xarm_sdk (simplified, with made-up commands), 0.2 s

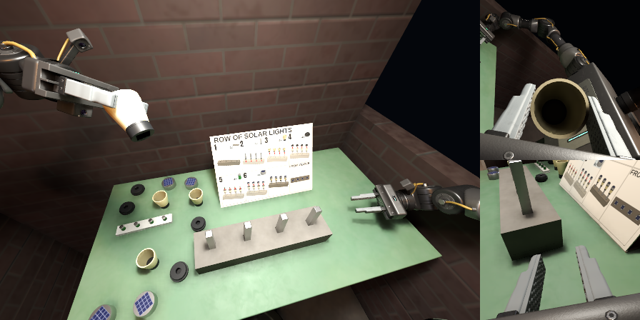R 451 -432 104, 9 94 -32, 99 -4 15, 35. L 399 180 526, -34 -93 -12, -76 19 62, 54. Base. Camera 131 -1 662, 70 -1 -71, -2 -100 0
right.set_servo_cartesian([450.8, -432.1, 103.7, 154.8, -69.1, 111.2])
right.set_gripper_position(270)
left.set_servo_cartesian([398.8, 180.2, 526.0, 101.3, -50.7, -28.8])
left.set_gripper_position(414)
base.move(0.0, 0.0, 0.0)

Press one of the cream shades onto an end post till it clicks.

right.set_servo_cartesian([450.7, -432.2, 103.7, 154.8, -69.1, 111.2])
left.set_servo_cartesian([385.1, 164.2, 476.6, 113.6, -55.2, -43.1])
left.set_gripper_position(337)
